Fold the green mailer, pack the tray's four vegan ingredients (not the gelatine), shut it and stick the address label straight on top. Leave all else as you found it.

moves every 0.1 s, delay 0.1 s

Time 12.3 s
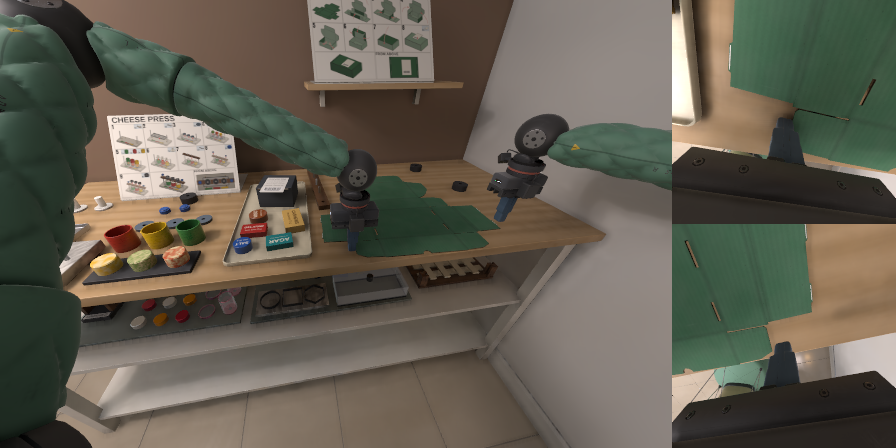C534 R611583380500600500599500516000e681532274 L511598366499600500599501513000e398489353

L506501500
hold
hold
L500501499500500499500
R499501499
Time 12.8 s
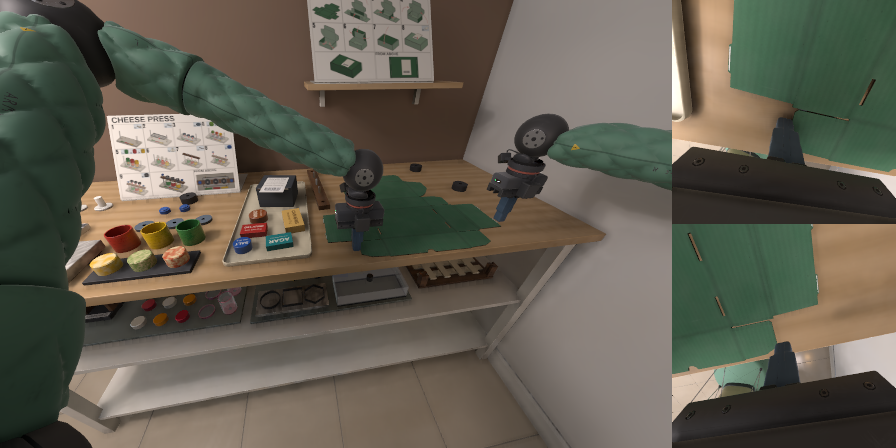C534 R611583380500600500599500516000e681532274 L513598366499600500599501515000e400488354

R498513500 L499501498
R498526500499501500500
R498529500
R498524500500501500500
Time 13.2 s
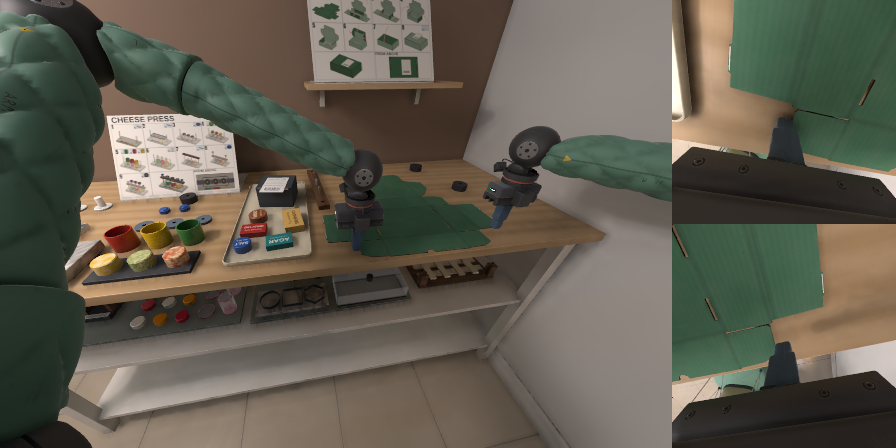C534 R611593380500600499599500515000e681536275 L513598366499600500599501515000e399488354

R498516499 L498501497
R497509498
R493502498e497498506 L500502498
R490500498e496498508 L501501498
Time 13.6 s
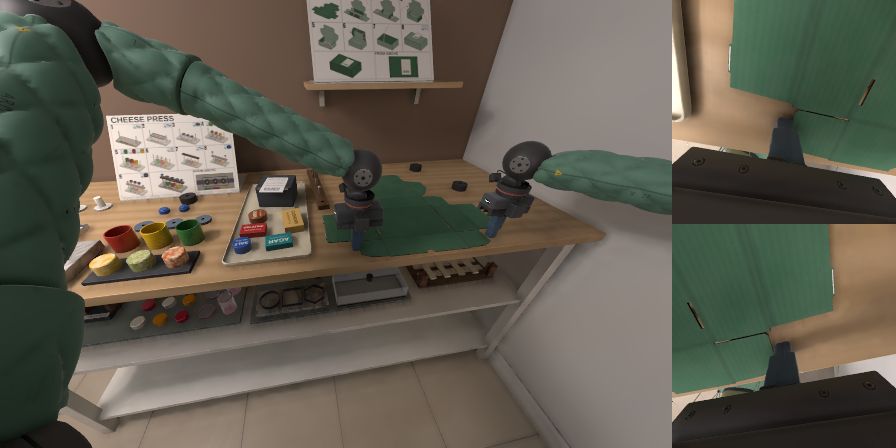C534 R610598380500600500599500515000e681537275 L513598366499600500599501515000e399488354

R491500498 L502501498
R494498499 L502500498
R494493499 L502494498
R493485498 L503486499
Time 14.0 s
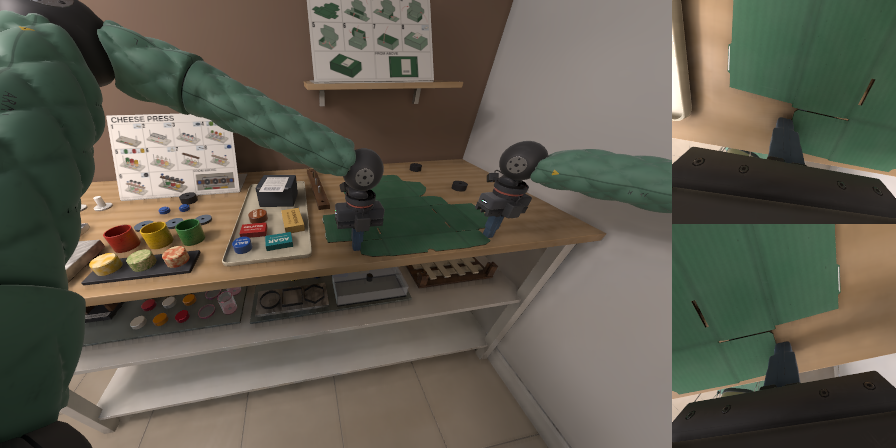C534 R608597379501600500599499515000e681536276 L513597365498600500599502515000e400488353

R491479498 L506480500e503496499
R489478497 L508478500e505495499
R488481497 L510480500e506497501
R489486498 L509485501e506500502
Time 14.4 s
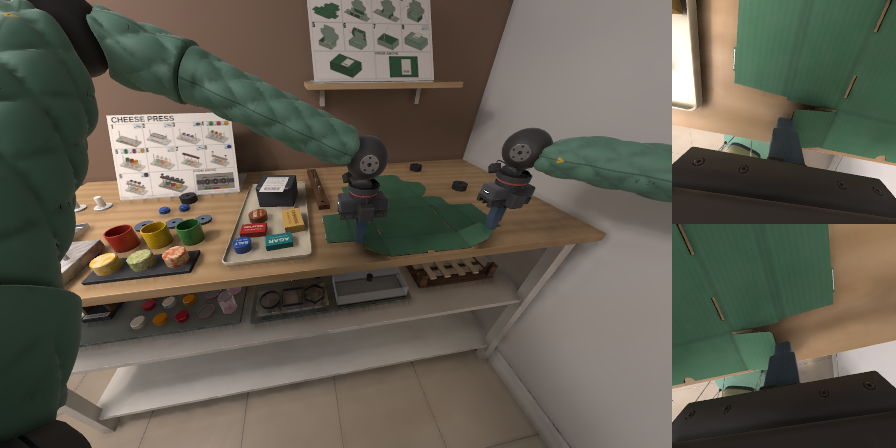C534 R606589379501600500599499514000e680533277 L515589366498600500599502515000e400484352

R499497500 L498496499e498504502
R510508502 L487508498
R513517502 L484518498
R509521500 L488522498
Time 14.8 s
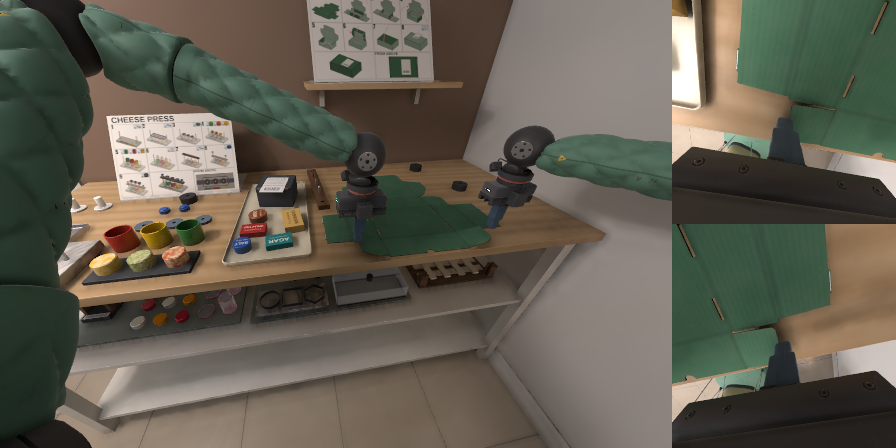C534 R609592380500600499599500515000e681535276 L512592365499600500599501515000e397486351

R503518499 L495518498
R497510499 L501510499
R492502498 L505503500e511503506
R490498498 L507498500
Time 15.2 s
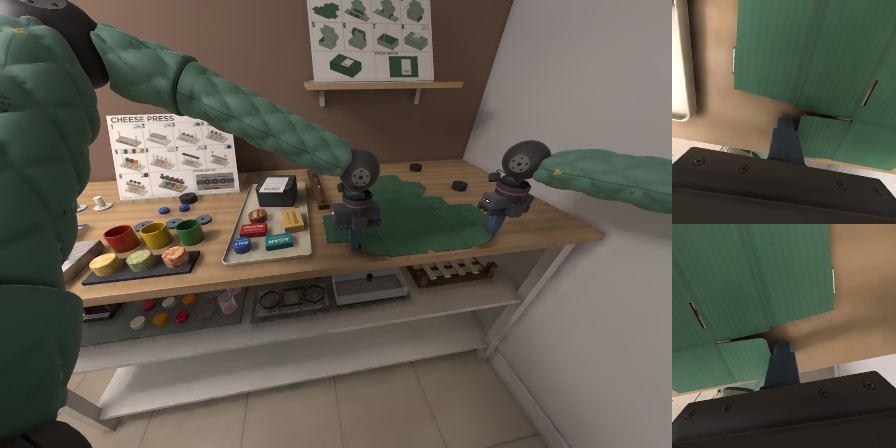C534 R609597379500600500599500515000e681538276 L512597365499600500599501515000e398488353

R492492498 L506493500
R494486499e497494505 L505488500
R491482498 L507483500
R488481498 L510481501
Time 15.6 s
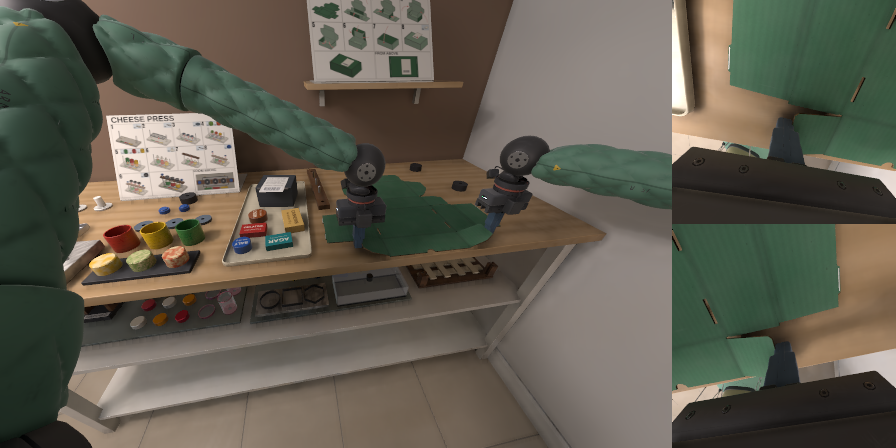C534 R606593379500600500599500515000e680535276 L514593366499600500599501515000e400487353

R483481497 L515480502
R478481497 L520481503e519495503
R472483496 L526483503e526495505
R469488495 L530488504e530498508
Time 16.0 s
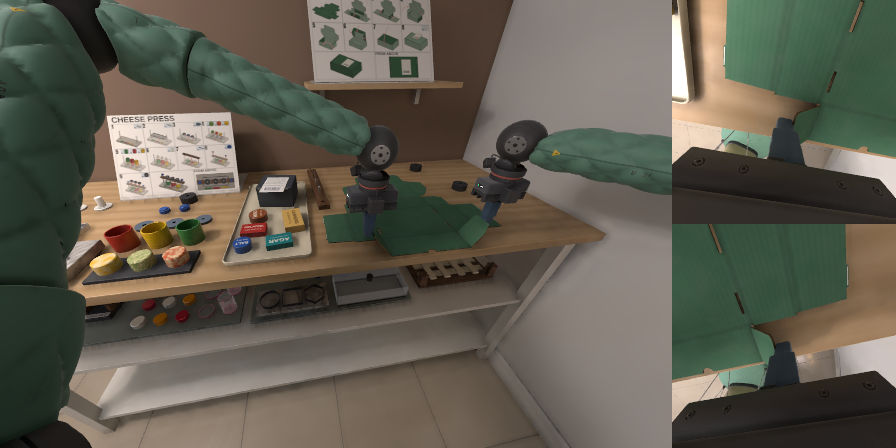C534 R598585378500600500599500515000e678532280 L523585367499600500599501515000e407483353

R467493495 L531493504
R468500495 L530501503
R471510495e490501518 L526511503
R476518495 L521519502
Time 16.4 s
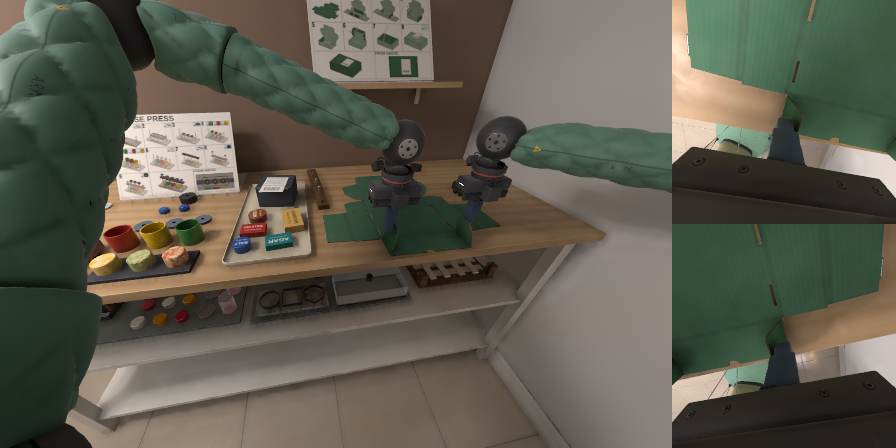C534 R585586376500600500599500515000e674530287 L536586369499600500599501515000e419484356

R485521497 L513522501
R490522498 L507521500e516513510
R496516499 L502516500
R498509498 L500509499
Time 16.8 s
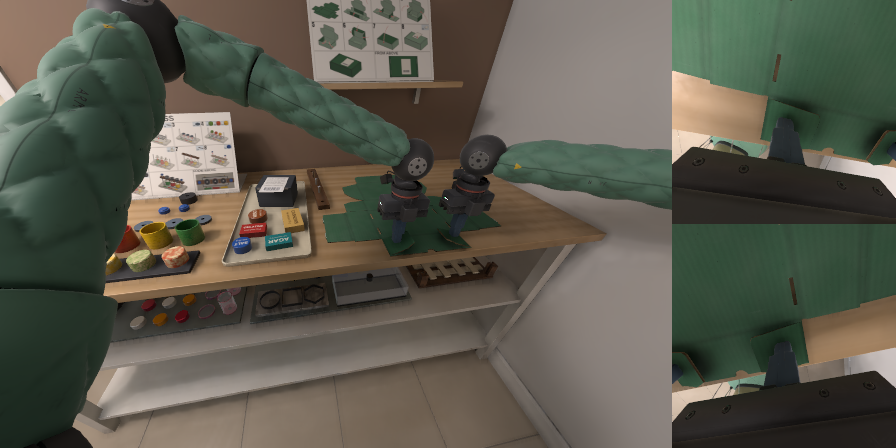C534 R581595375500600499599500515000e673533289 L540595369499600500599501515000e425487359

R500494499 L498495499
R502481499 L496482499
R508467501e500489496 L490467498e487491493
R514459501e501486493 L484459497e480487489
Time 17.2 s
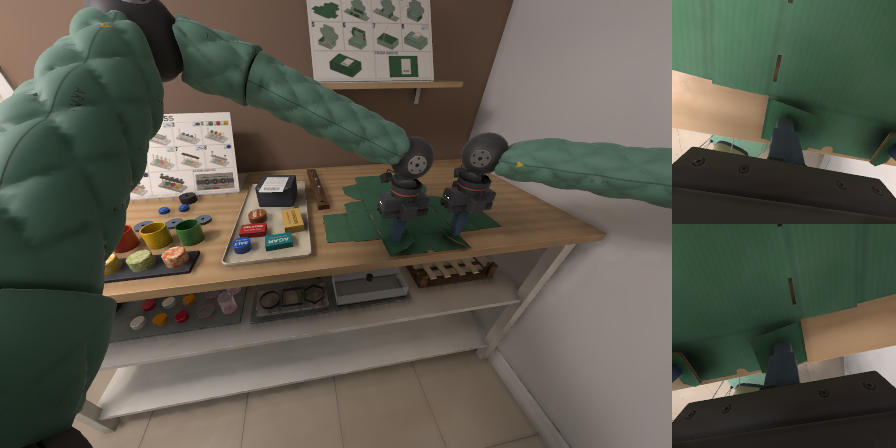C534 R582589375500600499599500515000e673530287 L538589369500600500599501515000e422484357

R517457501e502488492 L479458496e477489489
R521463504e502492493 L476463497e475492489
R530473515 L466472505e466498490
R539482526 L454482513e457506491
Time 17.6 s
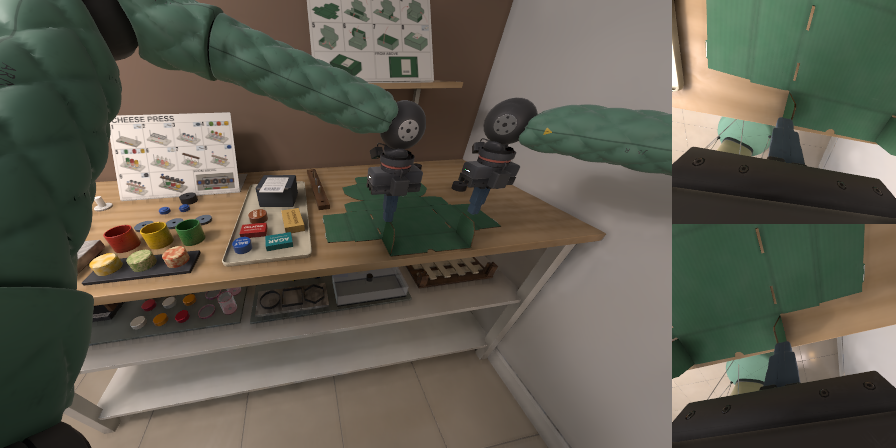C534 R593573379500600500599501515000e675526283 L527573369500600500599500514000e408479351

R543490535 L446490521e452512492
R545496540 L442496525e452516492
R545500542 L443500527e455518492
R545503542 L444503527e458520491
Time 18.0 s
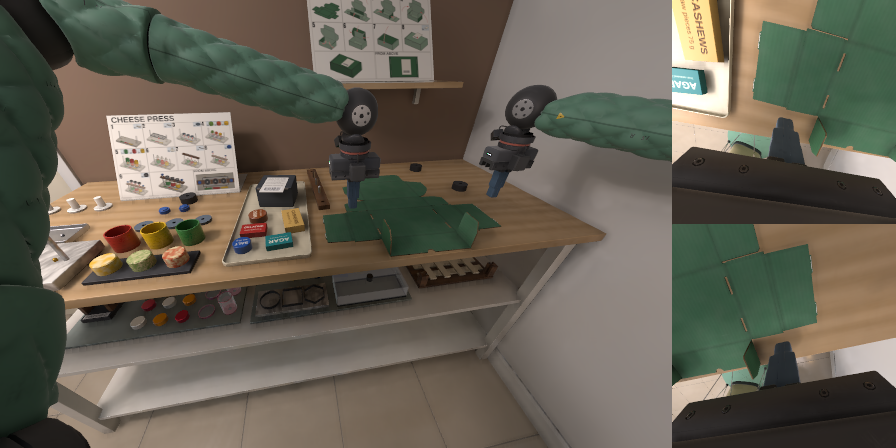C534 R613571396499600499599501515000e674527285 L504572380500600500599500515000e386485345

R540512538 L449512524e465522494
R533523532 L457522520e473523499
R519529518 L476528512e489519506
R507529506 L491529504e501515510
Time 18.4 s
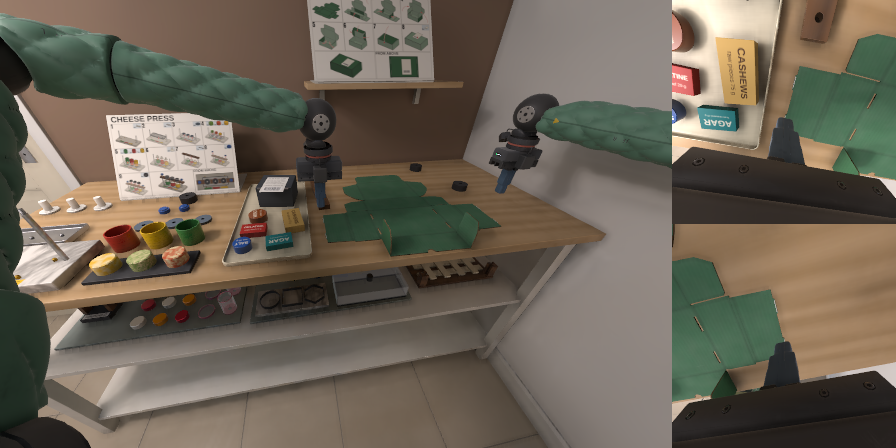C534 R627580409499600499599501515000e672531290 L487581388500600499599500515000e373493342

R500518499 L499517499
L500504498
hold
hold
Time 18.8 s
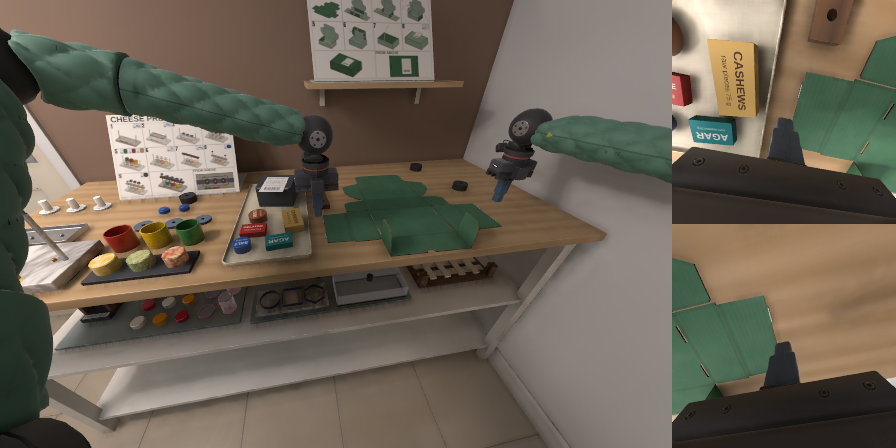C534 R627585409500600500599500515000e672532290 L486585388499600500599501514000e373494343

R499499500
hold
L500499499
R500499499
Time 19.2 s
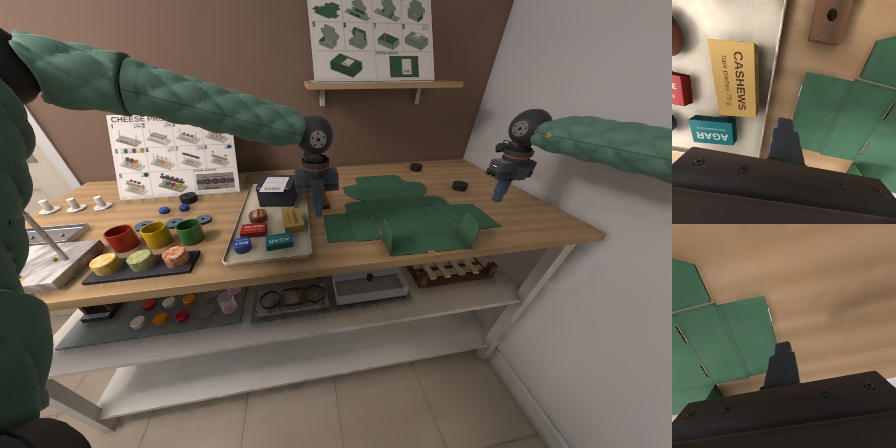C534 R627585409500600500599500515000e672532290 L487585388499600500599501515000e373494343

L500499499
hold
hold
hold
R500510499 L500511499
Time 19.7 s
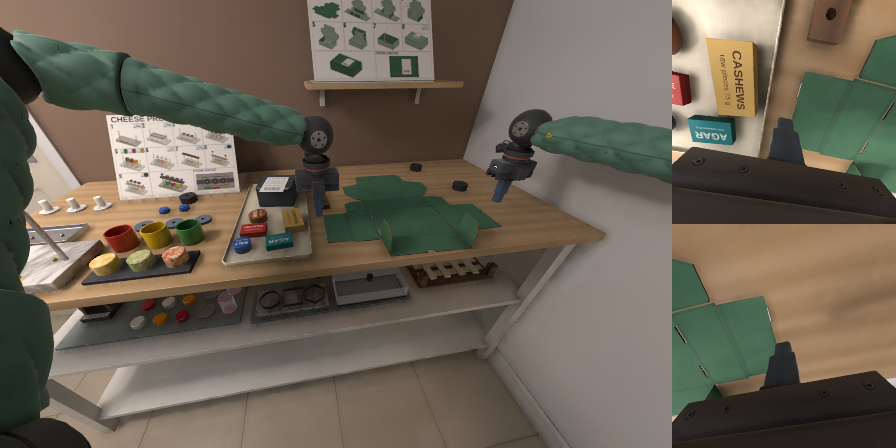C534 R627585409500600500599500515000e672533290 L487585388499600500599501515000e374494344

R501522499 L501523500
R501527499 L501528500
R500522500501500500500 L500523500e503520513
R498516498 L499516499e501521512
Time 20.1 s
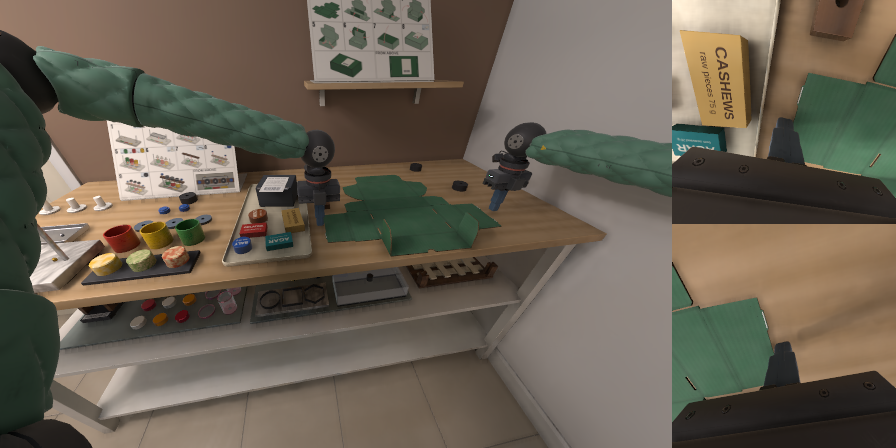C534 R628596409500600500599500515000e673537290 L487596388499600500599501515000e374500347

R496508498 L501509499e500518510
R493503498 L504503500e505511509
R490503498 L508503500
R491502498 L508503500
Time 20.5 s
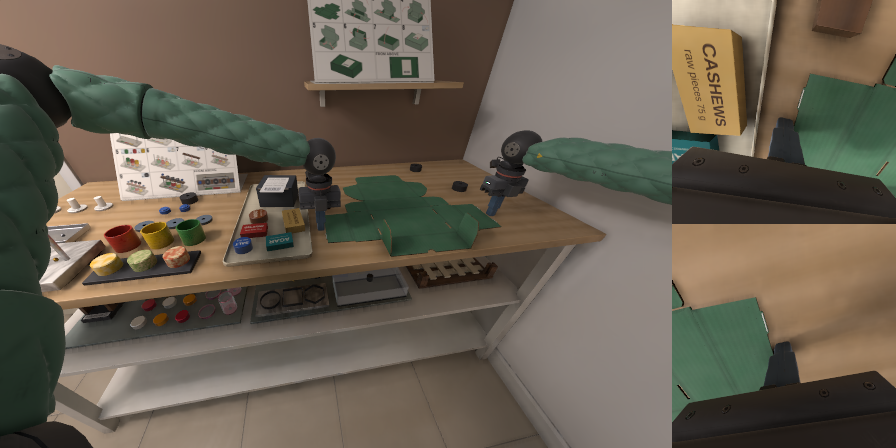C534 R626598409500600501599500515000e674538291 L489598389499600500599501514000e376504350

R494501499 L505501500
R495495499 L504495500
R495488499 L505488500
R492480498 L507481500
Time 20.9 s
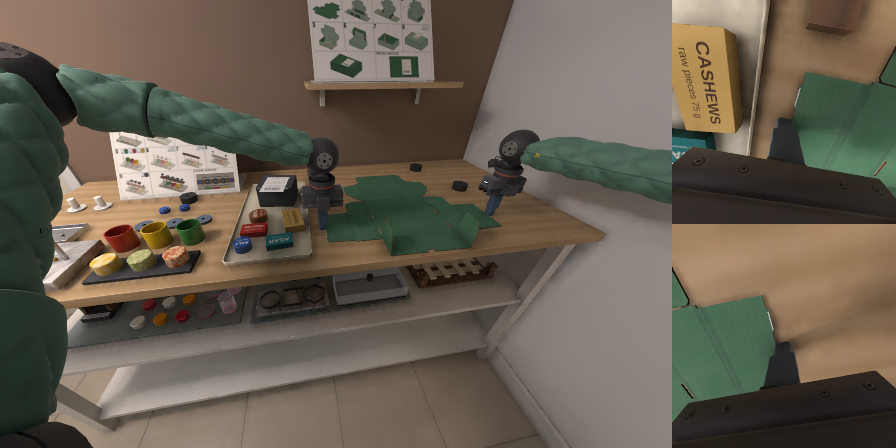C534 R626596408501600500599499514000e673537290 L490596389498600499599502515000e376503349

R489476497 L508478500501500498500
R486478497 L510479500
R487485498 L510484500e510496504
R498497499 L500496499e502500501
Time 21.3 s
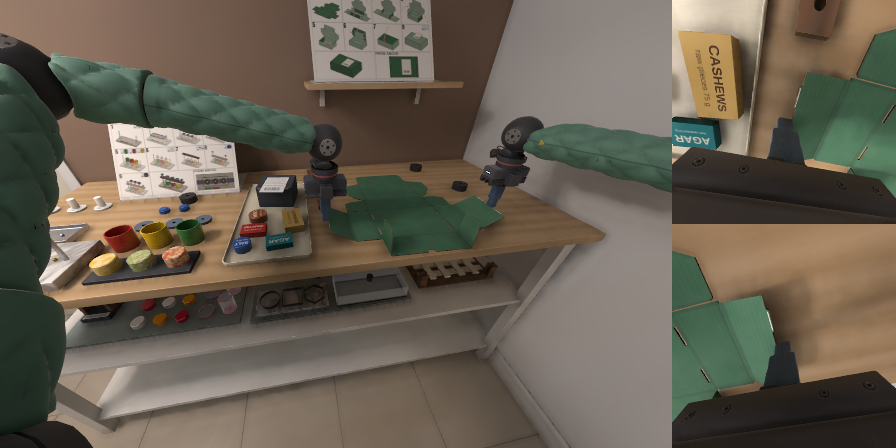C534 R623588408501600501599499514000e672534291 L492588389499600500599501515000e378500349

R509509501e498504504 L489508497
R512519502 L485518497
R509521501 L488522498
R503518499 L494519499
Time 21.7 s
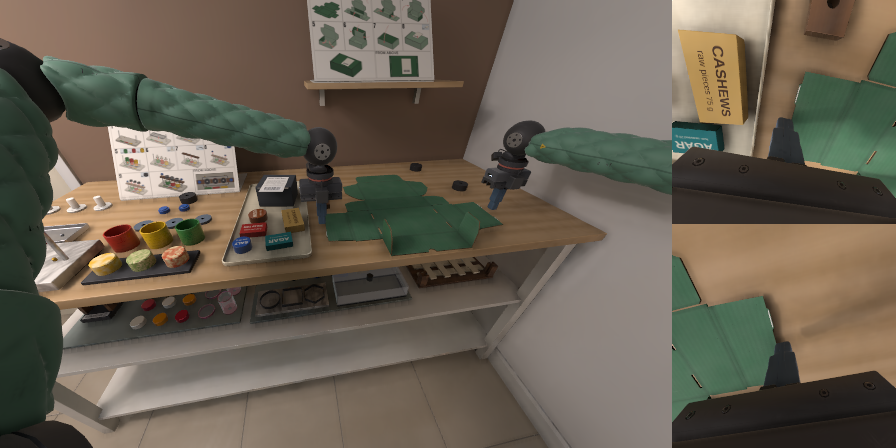C534 R627595409500600500599500515000e673536290 L488595389500600500599500515000e373503348

R497509499 L502510499
R493502498 L506503499
R491498497 L508499500
R491493498 L507494500
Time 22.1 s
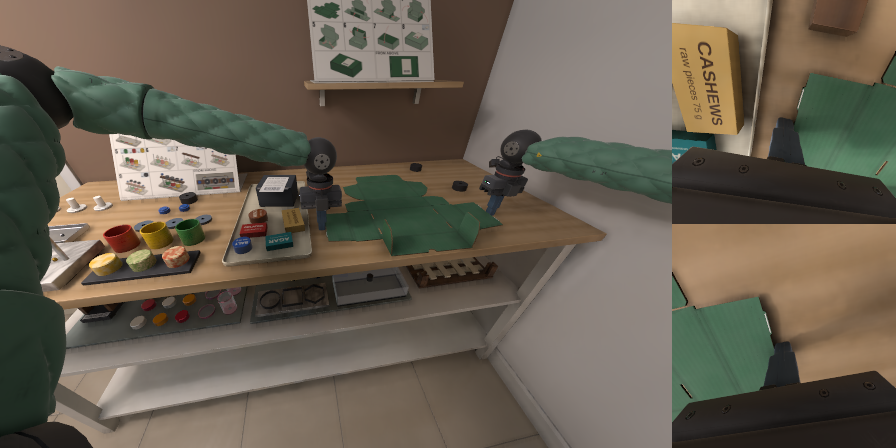C534 R626597409500600500599500515000e673538291 L489597389499600500599501515000e375504350

R492487499 L506488501e508495503
R489482498 L509482501
R486480497 L512479501
R480480496 L517479501
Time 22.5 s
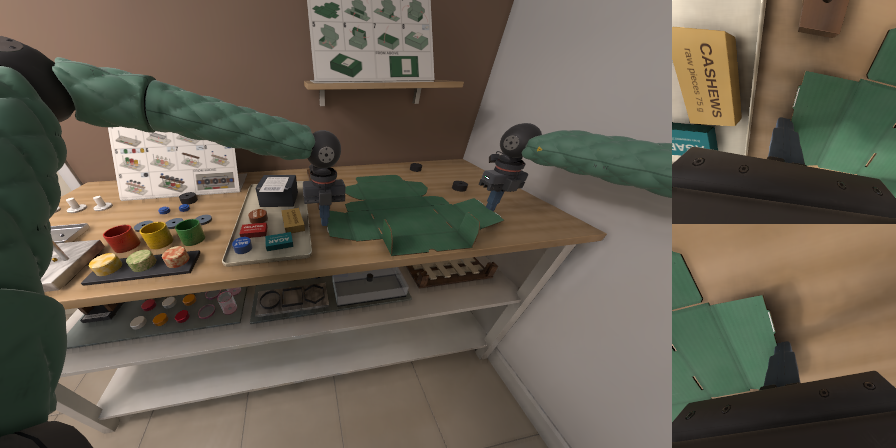C534 R624591408501600501599499514000e673535291 L492591389499600500599501515000e377500350

R474481496 L523481502
R469486495 L529485503e528495512
R466493495 L533491504e533496514
R468497496 L532496505e531498514
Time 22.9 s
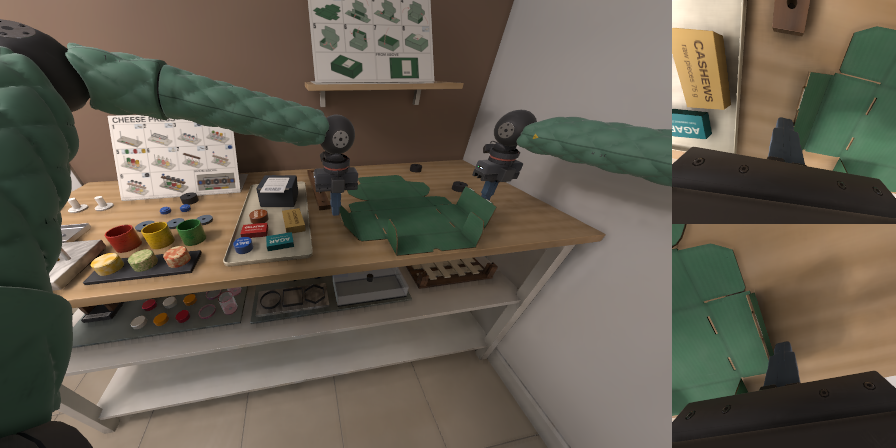C534 R613585407501600500599499515000e670532294 L502584391499600500599501515000e387496353

R476497496 L524498503
R504500499 L494502497
R532503503e503505497 L465505493
R542508504 L454509492e463514488
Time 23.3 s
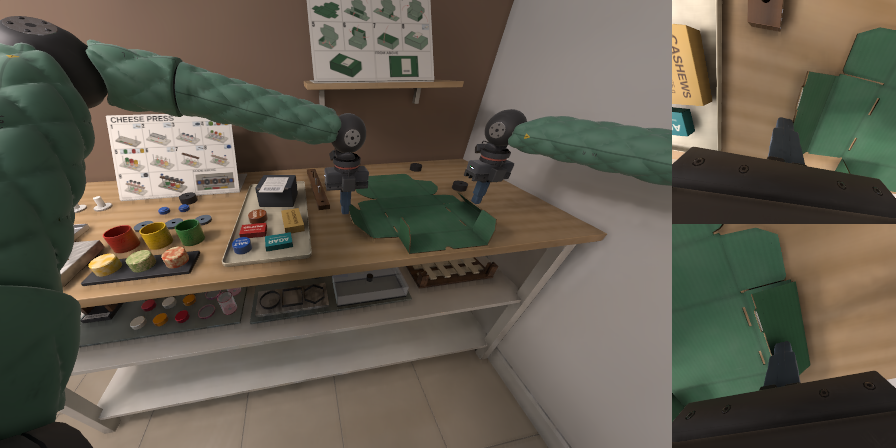C534 R614586407500600500599500515000e670532293 L501586390499600500599501515000e384497352

R538510507 L459511496e469513490
R519502518 L476501512e487508497
R501489530 L490489528
R484483537 L503484540
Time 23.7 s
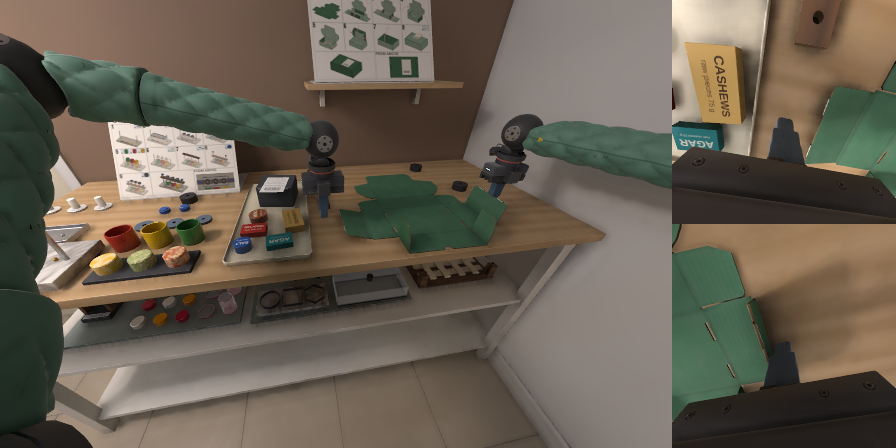C534 R624587415499600500599501515000e669533296 L490586395500600500599500515000e376500349

R473485538 L512487544e528504518
R465493532 L521494539e537503521
R462498524 L528498533e541504522
R466500517 L527500525
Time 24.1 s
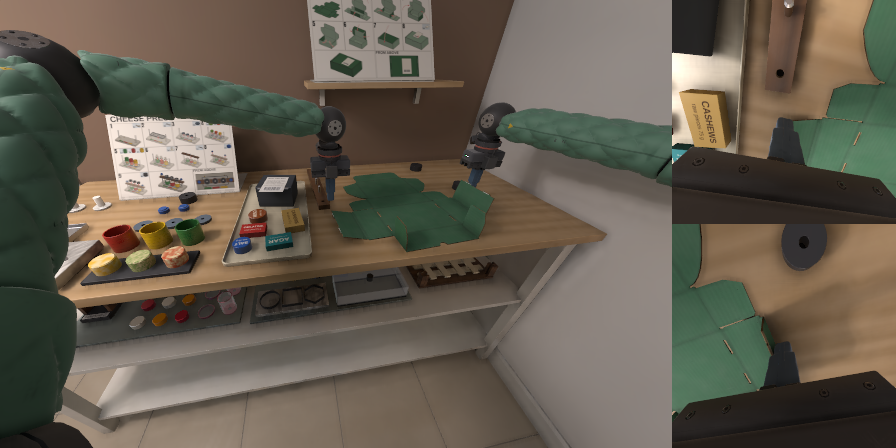C534 R610584429500600500599500515000e657531310 L498584412500600499599500515000e389500355

R476500511 L519500517
R486499505 L509500509
hold
hold
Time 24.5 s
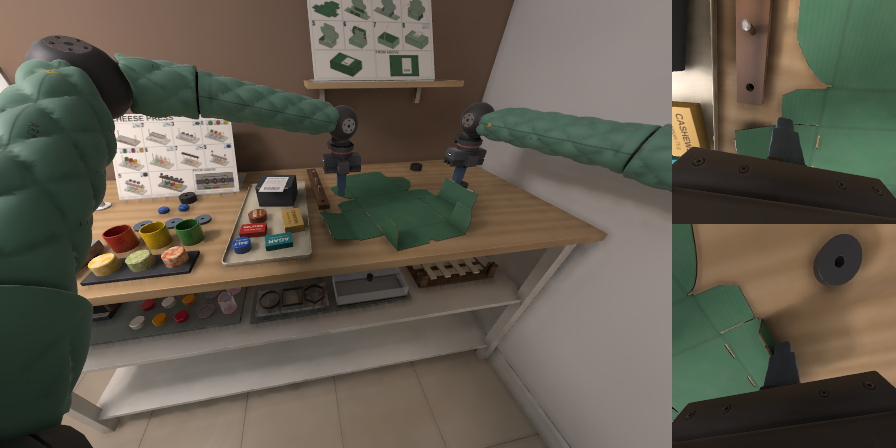C534 R603584432500600500599500515000e652531314 L504584417500600500599500515000e394501358

hold
L500499499
hold
R504497502501500500500
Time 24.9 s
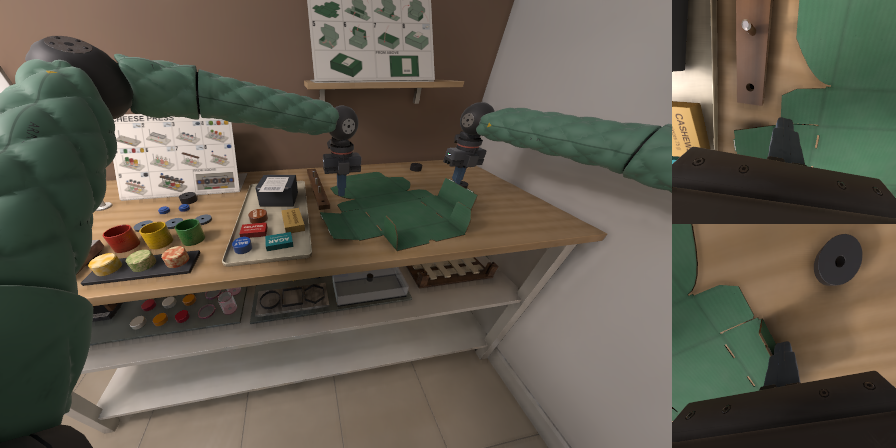C534 R604584432500600500599500515000e652531314 L504584417500600500599500515000e395501358

R512493505503501501500
R515486512504501501500
R511479521505502501500
R496479525 L497500499
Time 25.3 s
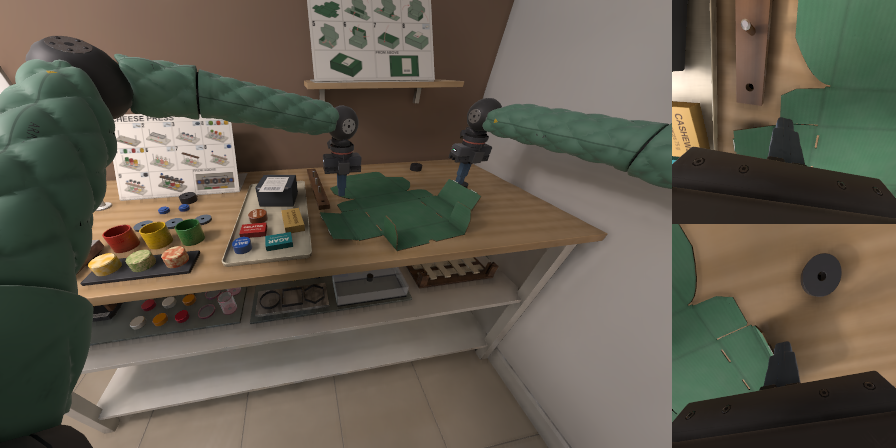C534 R609579438498600505599501513000e652530314 L504584417500600500599500515000e394501358

R480486524 L494502498500498500500
R470498519498499499500 L492504497500497500500
R468510513496499499500e465505528 L491504497500496500500
R476518506496499499500e473509522 L492504497500496500500
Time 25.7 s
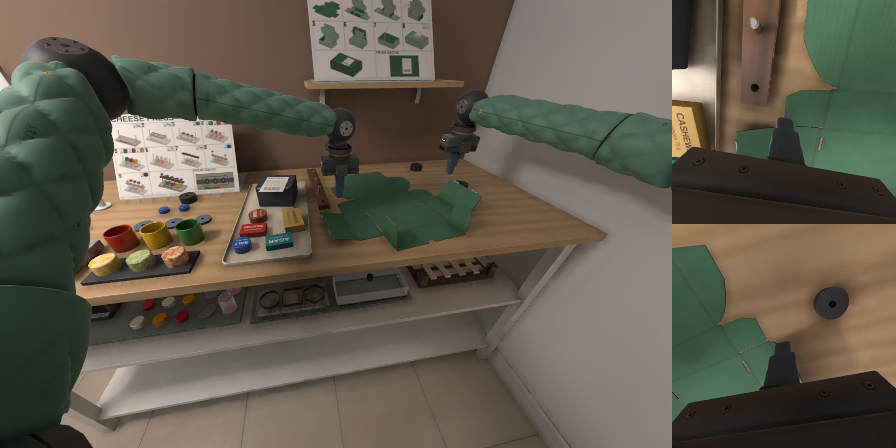C534 R598578446499600503599501513000e640529324 L501586417500600500598500519000e392502357

R488521500497499499500 L494502496500497500500
R497517497498499499500 L496501497500498500500
R501507497
hold
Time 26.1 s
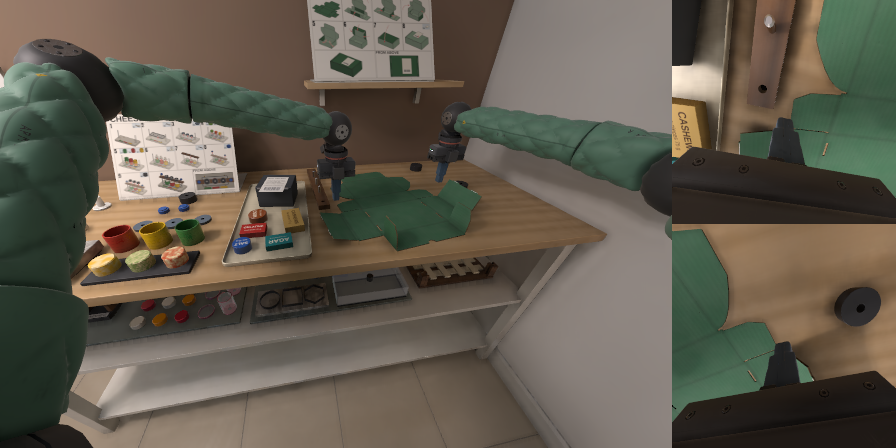C534 R595586446500600500599500515000e638532326 L499588416500600500598500522000e391502356

hold
hold
hold
R500498498 L500498498
hold
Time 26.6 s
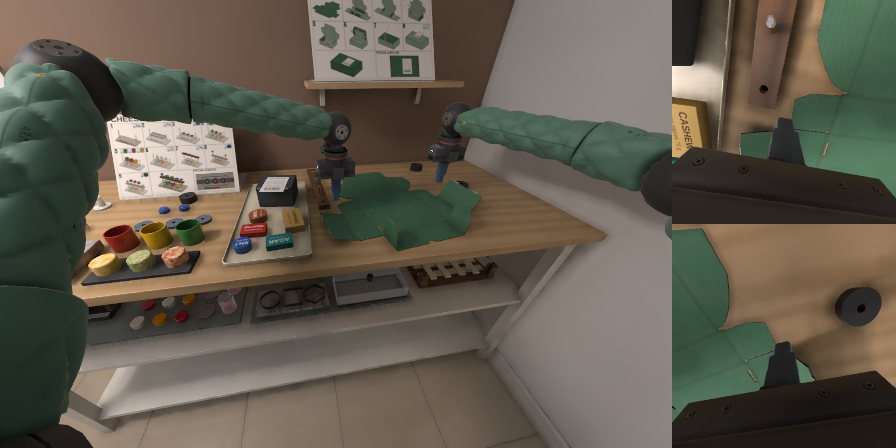C534 R595586446500600500599500515000e638532326 L499588416500600500598500522000e391502356

hold
hold
R499511498 L500508499
R499523497 L501518499e508512508
R500527497 L501522500e509513509
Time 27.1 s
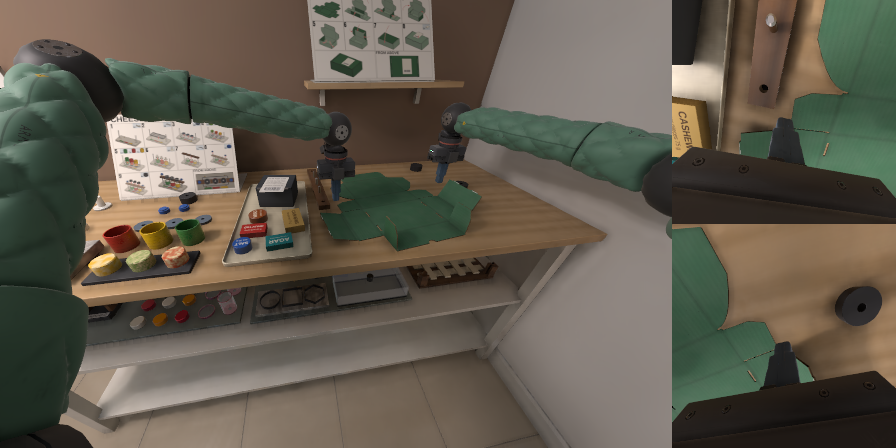C534 R595589446500600500599500515000e639534326 L499590416500600500598500522000e391503357

R501521495 L501520500e508513509
R503510491 L502512500e508511508
R505502487 L503503500e509508507
R507498484 L505499500500501499500e510507507
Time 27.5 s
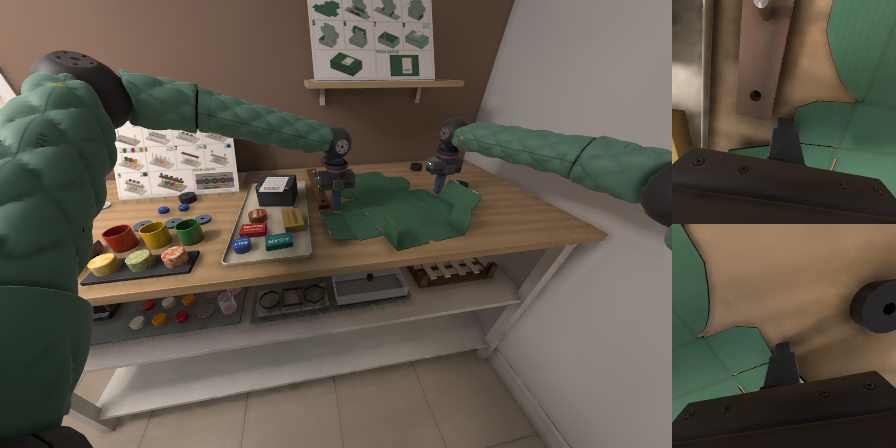C534 R596596443500600500599500515000e643536323 L500597416500600500598500522000e392505358

R508498483 L506499500500502500500
R509499482 L506499501500502500500
R511499481 L507499501500503500500
R510498480 L507499501500503500500
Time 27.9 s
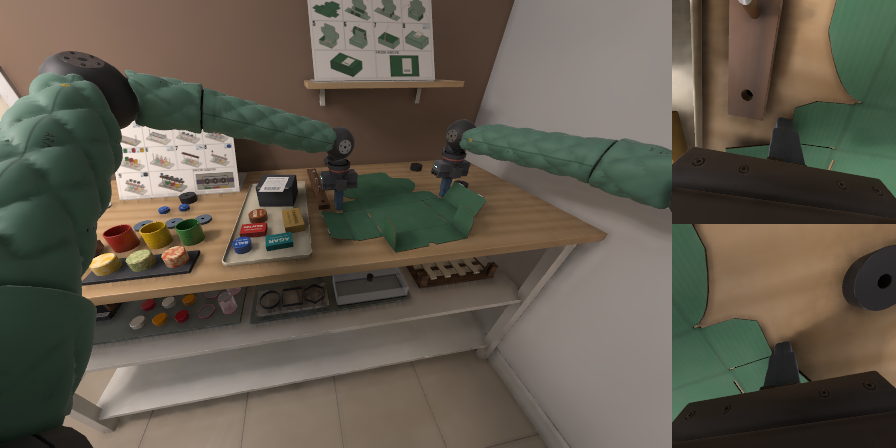C534 R600597436500600500599500515000e650536318 L502597417500600500598500519000e395506360

R510498480 L507499501501503500500
R509498482 L506499501
R507498484 L505499500500501500500
R504498488 L504499500500501500500
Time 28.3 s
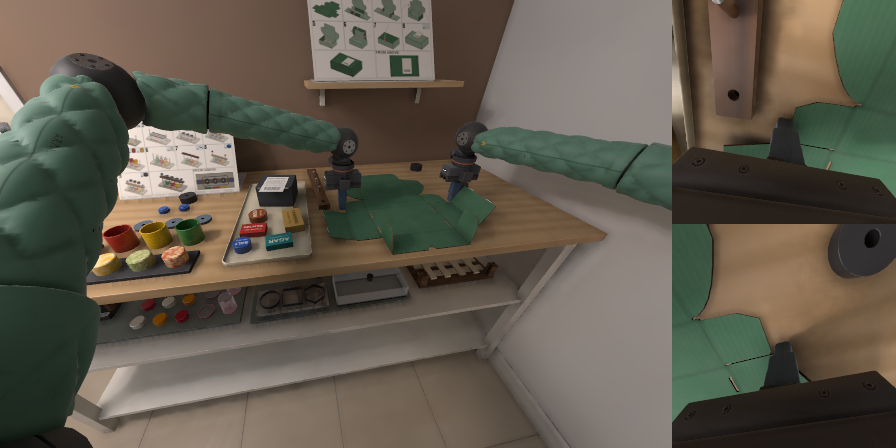C534 R604596429500600500599500515000e656536312 L505597418500600500599500516000e397506361

R502498492 L503499500500501499500
hold
hold
hold
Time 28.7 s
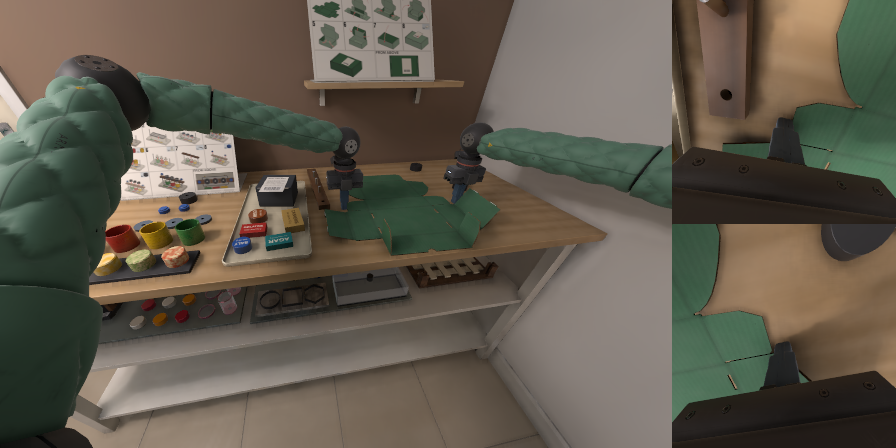C534 R605596426500600500599500515000e657536310 L506597418500600500599500515000e397507361

R499498510 L498498500500501500500
R498497519500501500500 L497498501
R496501514 L497499501
R495504505e489504511 L498501499
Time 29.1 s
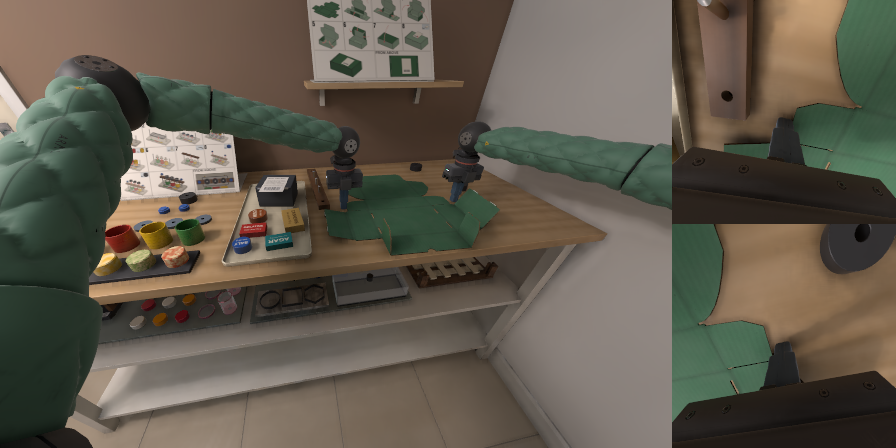C534 R604596431500600499599500514000e653537314 L506597418500600500599500514000e397507361

R494503499 L502501499
R491500497 L506500499
R492500498 L506500499
R495498499 L503498500
